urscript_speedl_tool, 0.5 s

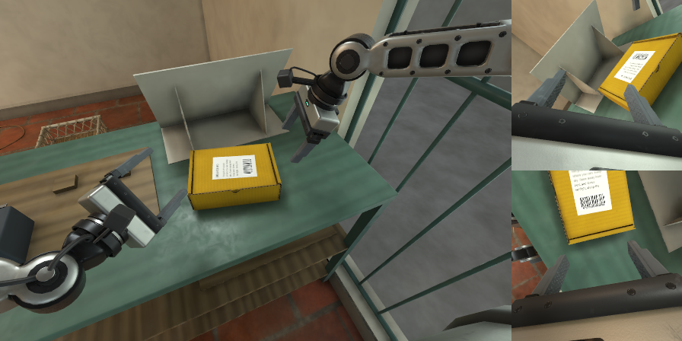R 83 346 397, -36 93 9, -13 -14 98, 90. L -173 322 271, 36 13 92, 49 81 -31, 90. Base. Head -12 49. Camera 1330, 0 75 66, 100 0 0

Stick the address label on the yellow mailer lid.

speedl(in_tool([0.203, 0.016, 0.123, 0.17, -0.13, 0.04]), a=5) # right
rq_move(148) # right
speedl(in_tool([0.000, 0.000, 0.000, 0.00, 0.00, 0.00]), a=5) # left
rq_move(46) # left
set_base([0.000, 0.000, 0.000])
set_head([0.00, 0.00])
